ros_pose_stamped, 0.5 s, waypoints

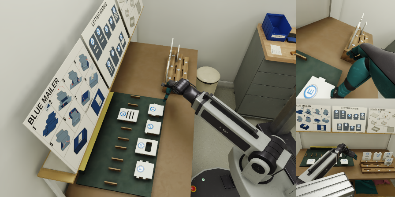R 367 -538 130, 32 -14 -94, -36 -93 1, 93, tips 15 -12 121, 21 106 118, 4 107 122, -12 108 118, -29 104 97. Base. Camera 676 371 1139, -14 -65 -75, -98 18 3
pose: {position: {x: 0.3669, y: -0.5383, z: 0.1296}, orientation: {x: 0.968, y: -0.179, z: 0.170, w: 0.039}}
gripper: {position: 0.0931}
thumb: {thumb_x: 0.0154, thumb_y: -0.0122, thumb_z: 0.1212}
index: {index_x: 0.0211, index_y: 0.1058, index_z: 0.1181}
middle: {middle_x: 0.0039, middle_y: 0.1074, middle_z: 0.1215}
ring: {ring_x: -0.0123, ring_y: 0.1078, ring_z: 0.1181}
little: {little_x: -0.0286, little_y: 0.1037, little_z: 0.0971}
base: {forward: 0.0000, left: 0.0000, turn_left: 0.000}

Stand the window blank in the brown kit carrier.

pose: {position: {x: 0.4953, y: -0.3833, z: 0.1012}, orientation: {x: 0.982, y: -0.179, z: 0.056, w: 0.011}}
thumb: {thumb_x: 0.0153, thumb_y: -0.0124, thumb_z: 0.1212}
index: {index_x: 0.0211, index_y: 0.1058, index_z: 0.1179}
ring: {ring_x: -0.0123, ring_y: 0.1073, ring_z: 0.1185}
little: {little_x: -0.0285, little_y: 0.1040, little_z: 0.0971}
base: {forward: 0.0001, left: 0.0000, turn_left: 0.000}
